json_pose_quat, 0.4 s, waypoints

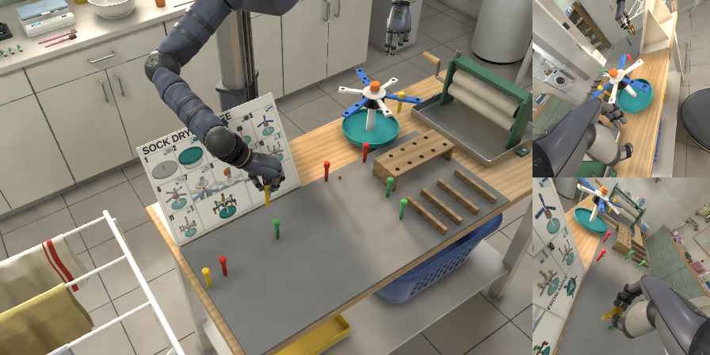R 259 -556 1020, 1 0 -100, 78 62 0, 12, tips 15 33 124, 24 60 125, 6 59 125, -10 40 59, -21 40 54. L 404 159 1061, 0 0 -100, -20 98 0, 35, tips 15 -22 124, 23 -72 125, 6 -72 125, -10 -40 66, -21 -39 60. Base. Camera 685 -1387 1984, -32 63 -71, 91 41 -5
{"right": {"position": [0.259, -0.556, 1.020], "rotation": [0.003, 0.434, 0.901, -0.001], "gripper": 0.012, "thumb": [0.015, 0.033, 0.124], "index": [0.024, 0.060, 0.125], "middle": [0.006, 0.059, 0.125], "ring": [-0.010, 0.040, 0.059], "little": [-0.021, 0.040, 0.054]}, "left": {"position": [0.404, 0.159, 1.061], "rotation": [0.000, 0.099, -0.995, 0.001], "gripper": 0.035, "thumb": [0.015, -0.022, 0.124], "index": [0.023, -0.072, 0.125], "middle": [0.006, -0.072, 0.125], "ring": [-0.010, -0.040, 0.066], "little": [-0.021, -0.039, 0.060]}, "base": [0.000, 0.000, 0.000]}

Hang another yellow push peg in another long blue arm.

{"right": {"position": [0.259, -0.448, 1.065], "rotation": [0.001, 0.287, 0.958, 0.003], "gripper": 0.000, "thumb": [0.016, 0.042, 0.121], "index": [0.023, 0.055, 0.123], "middle": [0.006, 0.054, 0.123], "ring": [-0.010, 0.041, 0.057], "little": [-0.021, 0.041, 0.052]}, "left": {"position": [0.405, 0.159, 1.062], "rotation": [0.004, 0.099, -0.995, 0.004], "thumb": [0.014, -0.021, 0.124]}}
